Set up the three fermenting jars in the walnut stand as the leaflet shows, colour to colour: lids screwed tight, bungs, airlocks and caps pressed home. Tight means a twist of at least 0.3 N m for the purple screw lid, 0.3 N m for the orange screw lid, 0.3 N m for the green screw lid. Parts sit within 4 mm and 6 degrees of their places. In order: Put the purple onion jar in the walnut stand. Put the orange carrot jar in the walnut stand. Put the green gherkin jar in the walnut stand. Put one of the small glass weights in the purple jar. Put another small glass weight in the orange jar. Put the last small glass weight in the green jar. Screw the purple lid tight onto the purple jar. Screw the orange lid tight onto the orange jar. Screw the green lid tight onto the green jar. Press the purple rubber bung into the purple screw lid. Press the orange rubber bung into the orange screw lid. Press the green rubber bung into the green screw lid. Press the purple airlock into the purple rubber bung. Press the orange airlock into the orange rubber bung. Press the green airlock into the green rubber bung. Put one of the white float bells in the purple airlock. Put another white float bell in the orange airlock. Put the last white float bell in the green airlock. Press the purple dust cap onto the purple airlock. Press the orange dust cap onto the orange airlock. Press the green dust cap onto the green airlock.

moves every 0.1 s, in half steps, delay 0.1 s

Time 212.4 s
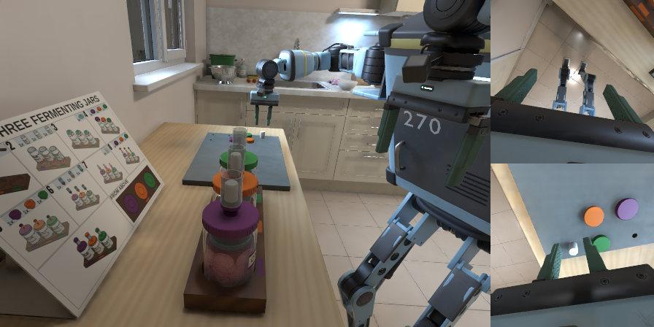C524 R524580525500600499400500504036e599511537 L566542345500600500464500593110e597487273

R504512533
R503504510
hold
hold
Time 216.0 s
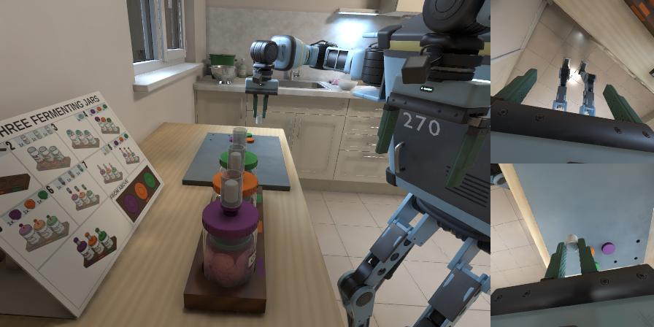C524 R515559482500600500400500505020e573510533 L566542345500600500464500593110e597488273

R482464405
R480464403
R480466403e412488451
R482468403e416482443
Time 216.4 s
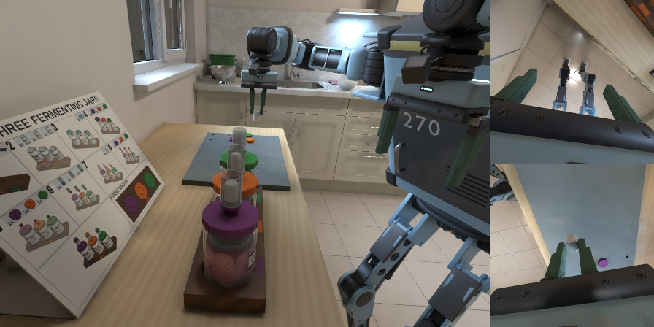C524 R512552463500600500400500504020e553510523 L566542345500600500464500593110e597487273

R480468403
R482472403
R480470403
R480472401
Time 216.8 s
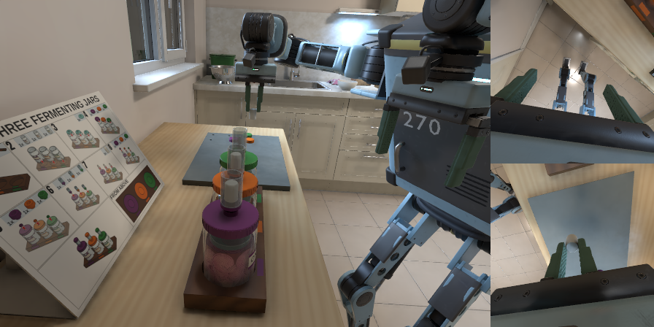C524 R507545441500600500400500505020e536506507 L566542345500600500464500593110e597487273

R480472401e440476414
R480474401e449472413
R480478401
R480484403
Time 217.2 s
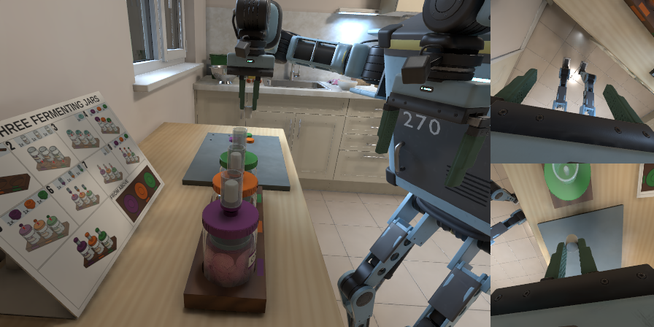C524 R503540419501600500400501504020e524501488 L566542345500600500464500593110e597487273

R481486409
R487494426
R490502448
R495504475
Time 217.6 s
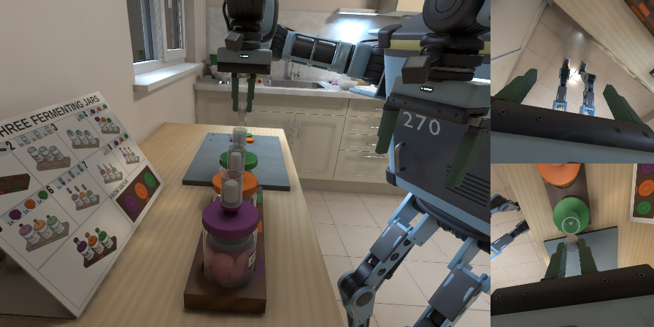C524 R499537401500600500400500504020e519500472 L566542345500600500464500593110e597487273

hold
R500500500
hold
hold
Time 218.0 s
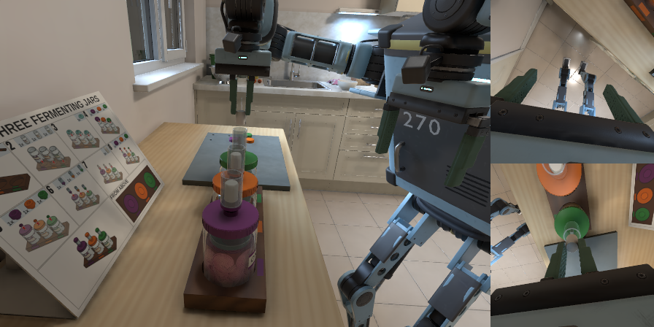C524 R499538399500600500400500504020e519500471 L566542345500600500464500593110e597487273

R500506500
R500514500
R500522500
R500528500
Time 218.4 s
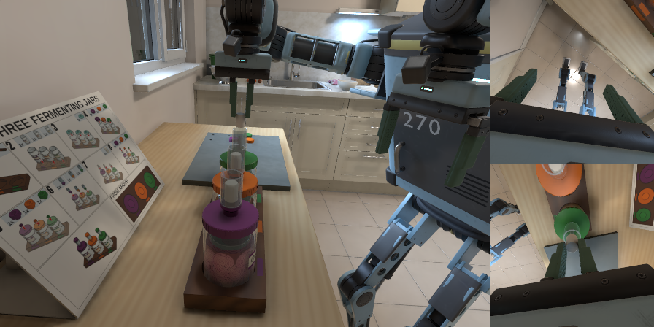C524 R499541399500600500400500504020e518501471 L566542345500600500464500593110e597487273

R500530500
R500526500
R500516500
hold
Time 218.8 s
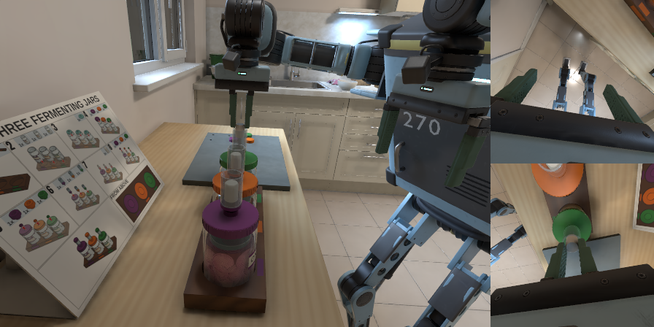C524 R499546399500600500400500504020e518504472 L566542345500600500464500593110e597487273

hold
R500500500500500500510
hold
hold
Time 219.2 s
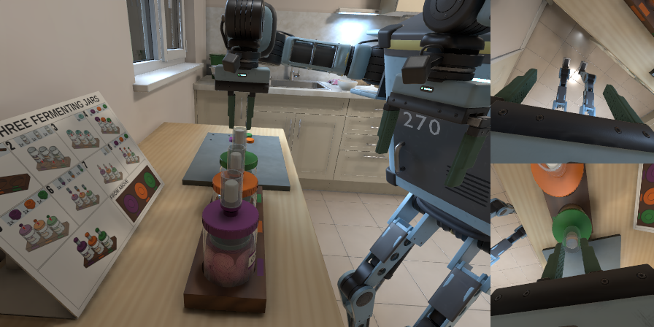C524 R499546399500600500400500504030e518504472 L566542345500600500464500593110e597487273

hold
R502498502
R500488512
R499478526500500500522e507484523
R497486554
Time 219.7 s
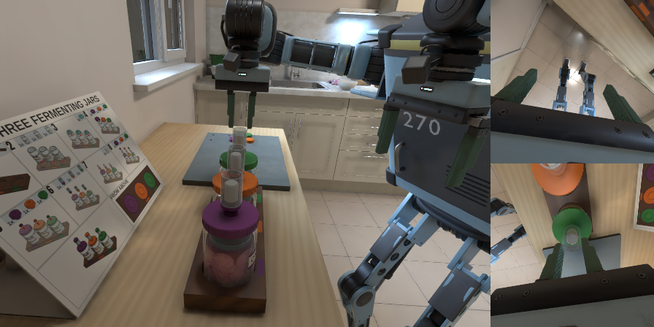C524 R499544401500600500400500505030e519502474 L566542345500600500464500593110e597487273

R496500580
R496514598
R497524604
R497528604
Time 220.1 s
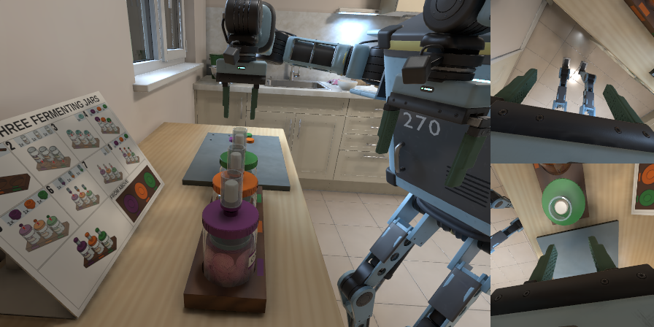C524 R498545419500600499400500504052e526505492 L566542345500600500464500593110e597488273

R495532604e550512581
R495536604
R495538602
R495540602
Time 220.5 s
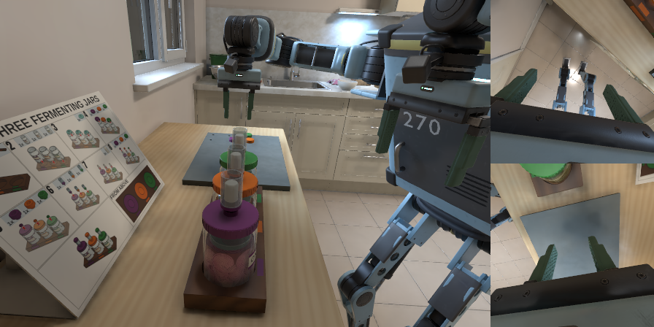C524 R497553442500600500400500504052e538509510 L566542345500600500464500593110e597487273

R495538602
R495540600
R495542600
R495544600
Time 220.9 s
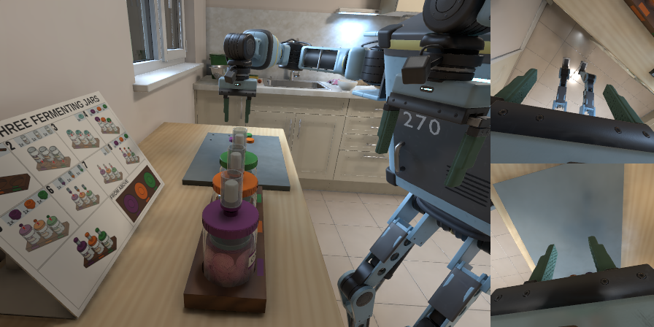C524 R496561465500600500400500504052e551512521 L566542345500600500464500593110e597487273

R495546600
R496546598
R496546598
R496546598
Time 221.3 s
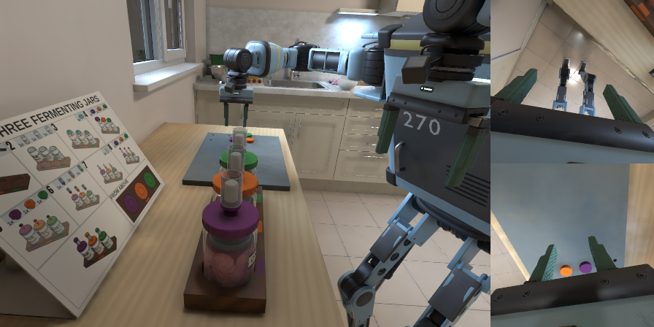C524 R496572487500600500400500504052e562512528 L566542345500600500464500593110e597487273

R496548598
R496548594
R495546588
R497538572
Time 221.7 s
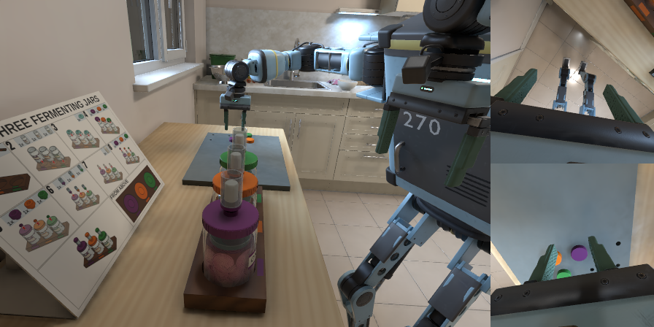C524 R495582508500600500400500504052e567511530 L566542345500600500464500593110e597487273

R498526550
R499514526
R499504508
hold
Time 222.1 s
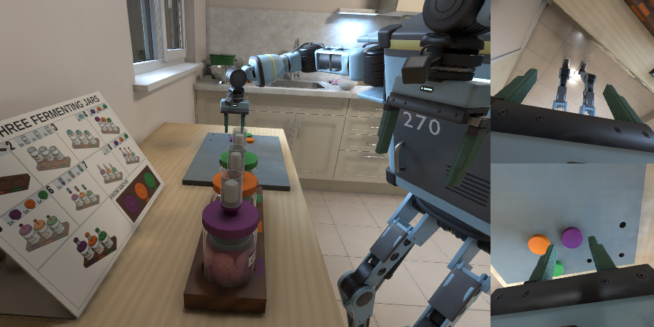C524 R495587518500600500400500504052e567512531 L566542345500600500464500593110e597487273

hold
R498518498
R498534498
R498538498
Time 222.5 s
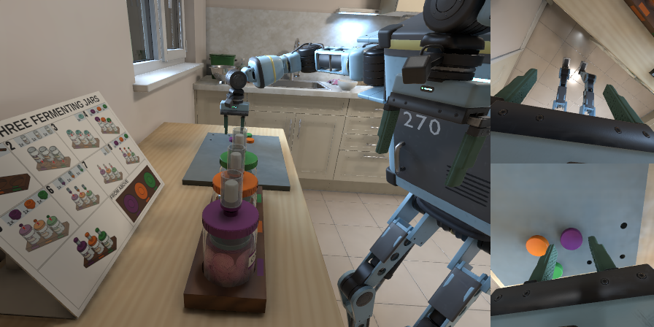C524 R494591518500600500400500504052e566512530 L566542345500600500464500593110e597487273

R498532500
R500520500
hold
hold
